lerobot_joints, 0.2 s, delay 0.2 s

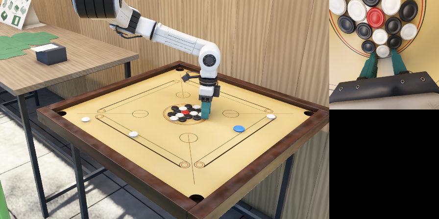R joints -49 70 110 93 -68 -72 6, 755 -24 14, 0 0 -100, 84 54 0, 36. Torso joints 431. Base. Camera -151 -767 626, 60 65 -46, 73 -68 0
{"j1.pos": -48.6, "j2.pos": 70.1, "j3.pos": 110.2, "j4.pos": 92.6, "j5.pos": -68.1, "j6.pos": -72.2, "j7.pos": 6.3, "grip.pos": 39, "t1.pos": 430.9, "forward.pos": 0.0, "left.pos": 0.0, "turn_left.pos": 0.0}

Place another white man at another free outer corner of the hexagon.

{"j1.pos": -48.6, "j2.pos": 70.3, "j3.pos": 109.9, "j4.pos": 93.0, "j5.pos": -68.4, "j6.pos": -72.5, "j7.pos": 6.2, "grip.pos": 49, "t1.pos": 431.0, "forward.pos": 0.0, "left.pos": 0.0, "turn_left.pos": 0.0}
